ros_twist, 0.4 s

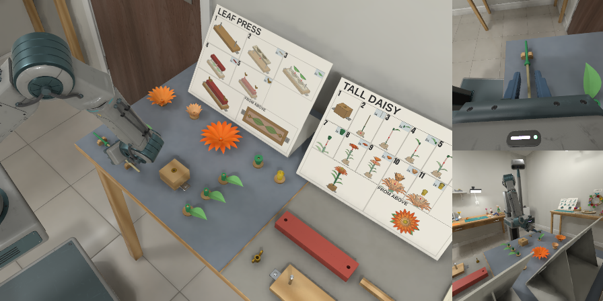R 445 4 843, -9 76 -64, 99 11 -1, 26. Camera 174 -798 1793, 41 47 -78, 76 -65 0

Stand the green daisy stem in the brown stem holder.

twist: {linear: {x: -0.003, y: 0.023, z: -0.040}, angular: {x: 0.00, y: -0.02, z: 0.00}}
gripper: {position: 0.026}
